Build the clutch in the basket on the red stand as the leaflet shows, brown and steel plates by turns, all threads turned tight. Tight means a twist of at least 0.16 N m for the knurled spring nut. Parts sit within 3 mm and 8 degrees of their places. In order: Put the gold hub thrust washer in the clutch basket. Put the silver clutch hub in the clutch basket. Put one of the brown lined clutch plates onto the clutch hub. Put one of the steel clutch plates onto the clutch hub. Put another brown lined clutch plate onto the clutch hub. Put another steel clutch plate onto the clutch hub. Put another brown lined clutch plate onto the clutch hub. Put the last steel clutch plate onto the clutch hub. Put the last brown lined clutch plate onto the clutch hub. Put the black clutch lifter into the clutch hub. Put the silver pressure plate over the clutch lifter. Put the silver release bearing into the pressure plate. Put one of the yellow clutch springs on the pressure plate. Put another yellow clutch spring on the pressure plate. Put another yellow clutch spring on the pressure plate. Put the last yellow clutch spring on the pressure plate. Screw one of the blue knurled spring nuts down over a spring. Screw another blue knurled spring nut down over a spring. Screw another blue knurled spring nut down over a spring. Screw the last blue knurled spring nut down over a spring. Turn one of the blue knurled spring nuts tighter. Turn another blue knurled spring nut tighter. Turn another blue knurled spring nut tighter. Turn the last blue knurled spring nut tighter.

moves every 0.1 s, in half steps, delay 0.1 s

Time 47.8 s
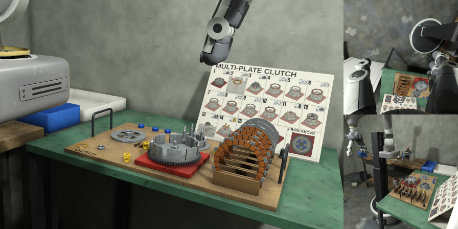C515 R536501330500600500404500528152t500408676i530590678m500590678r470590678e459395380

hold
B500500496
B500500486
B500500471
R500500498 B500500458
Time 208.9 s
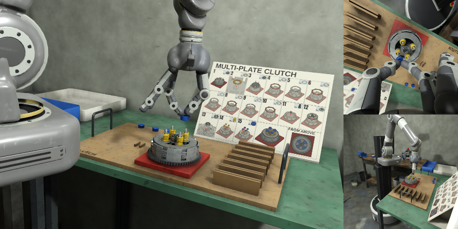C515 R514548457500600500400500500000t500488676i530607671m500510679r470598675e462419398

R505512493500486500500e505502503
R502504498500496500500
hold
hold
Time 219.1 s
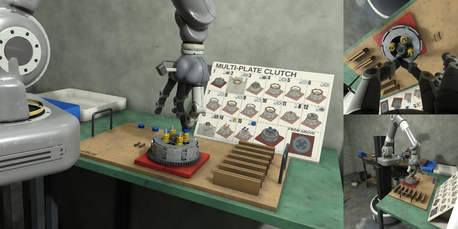C515 R516555457500600500458501591000t500487676i530608669m500509678r470608670e461421406

R502500500502608500500i500492504r500496502
R502500500502606500500i500492504r500494503
R502500500500606500500
R502500500500606500500i500496502r500495503
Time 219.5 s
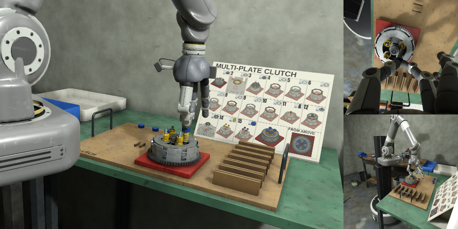C515 R517555457500600500538500592000t500487676i530599674m500509678r470603672e459422409

R502500498500606500500r500495502
R500500498502606500500e479504520
R500500498502606500500
R500500498500608500500r500498501
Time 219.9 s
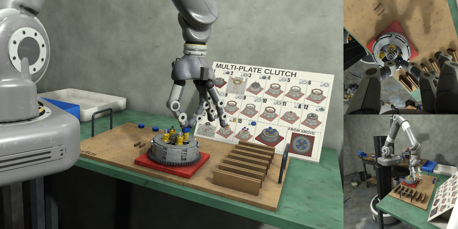C515 R517556456500600500597500526000t500487676i530595676m500509678r470596676e454423414

R500500498500610500500
R500500500500612498500
R498500500500612498500
R498500500500612500500
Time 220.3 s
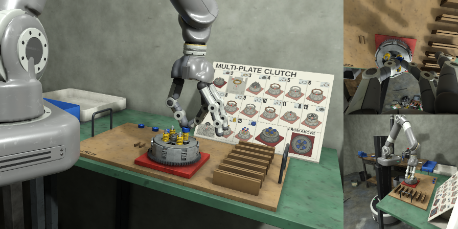C515 R517556455500600500589500454000t500487676i530595676m500509678r470595676e451424418

R500500500502612500500
R498500500502612500500
R498500502500612500500e462520540
R498500502500612500500
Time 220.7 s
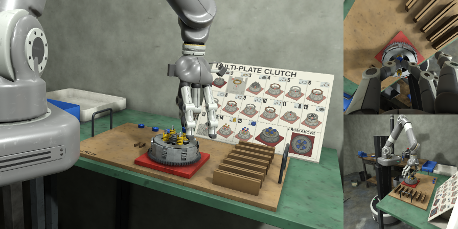C515 R516556455500600500523500403000t500487676i530595676m500509678r470595676e445426423

R498498502500612498500
R500498502500612498500
R501500504500610500500
R501498504502578500500
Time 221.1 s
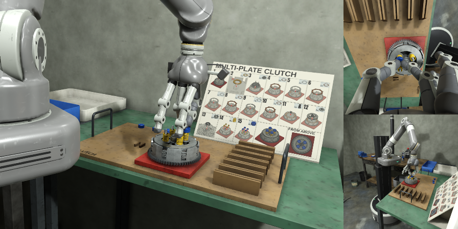C515 R515556455500600500441500419000t500487675i530595676m500509678r470595676e436432433

R502498502502532500500
hold
hold
hold
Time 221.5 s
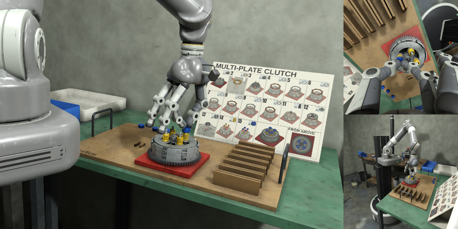C515 R515556455500600500416500445000t500488675i530595676m500510679r470595676e432436438

R502496500500490498500t500507497i500504498m500488494r500504498
R502496500500450498500t500502499i500516491m500495497r500517491
R504496497498408500500t500497500i500521487m500502499r500524485
R506498497500390500500t500496501i500518489m500503500r500521486
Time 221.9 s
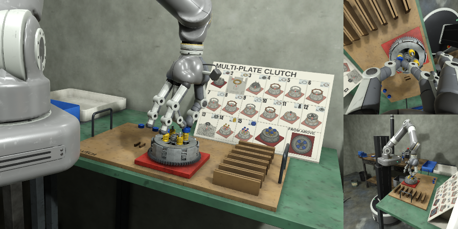C515 R515556455500600500426500433000t500488675i530600674m500510679r470600674e433434436

R506500499500386500500t500496501i500513491m500504500r500514489
R502500500500386500500i500509494r500509492
R502500500500388500500i500508494
R504500499500388500500
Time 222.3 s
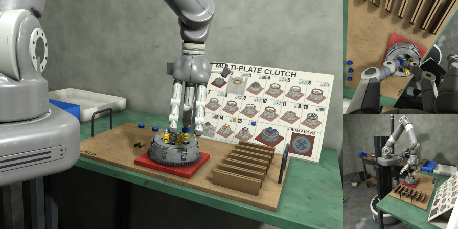C515 R516555455500600500502500400005t500485676i530620661m500513678r470621659e442427426

R502500502498390500500
R502498502498390500500r500501500
R502498502500388500500
R502500502500390502500
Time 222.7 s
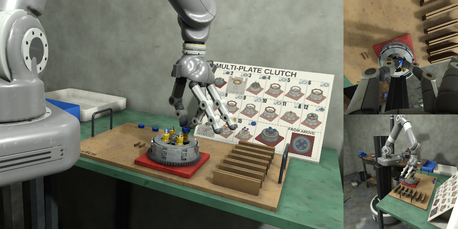C515 R517555456500600499584499445006t500485676i530625657m500514678r470626656e451424417

R500500502500394502500
R499500504500394500500
R498500502500394500500
R498500500500394500500
